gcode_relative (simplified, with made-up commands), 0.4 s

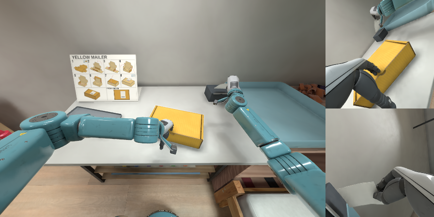R 723 -411 1100, 75 -45 -48, 53 -1 85, 0, tips 15 40 124, 22 50 126, 4 51 125. L 419 -17 991, 6 -2 -100, -91 42 -6, 90, tips 15 6 125, 21 -99 125, 4 -100 125. Base. Head 0 42. Camera 132 0 1429, 74 0 -67, 0 -100 0

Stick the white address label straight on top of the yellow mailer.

T1 G91 G1 X-40.8 Y65.4 Z1.7 A0.0 B-0.1 C-2.9 S0.0
T2 G91 G1 X0.0 Y-0.4 Z9.0 A0.0 B0.0 C0.0 S66.5
T2 M100 (thumb) 0.1 -8.7 -0.7
T2 M100 (index) -0.1 7.9 0.1
T2 M100 (middle) -0.1 7.4 -0.9
